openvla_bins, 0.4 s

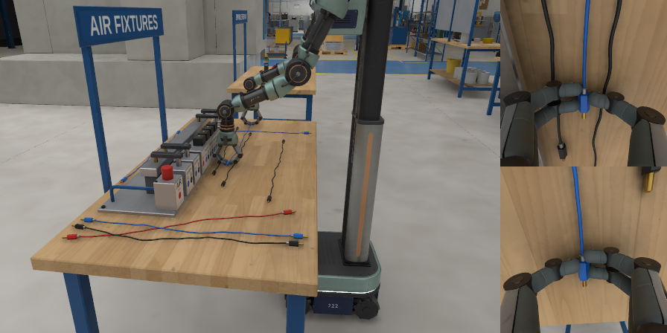R 7 -235 2221, 1 93 36, -98 -7 19, 5, tips 0 -12 129, 12 8 129, -12 12 130. L -93 -9 1648, 0 93 36, 98 6 -17, 8, tips 0 14 129, 12 -10 130, -12 -12 131. Base. Camera 584, -1 -93 -37

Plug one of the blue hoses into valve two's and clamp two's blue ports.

126 100 110 128 126 127 0 128 129 128 128 127 127 128 127 128 129 97 121 128 130 129 0 128 127 127 128 129 128 128 129 127 128 128 128
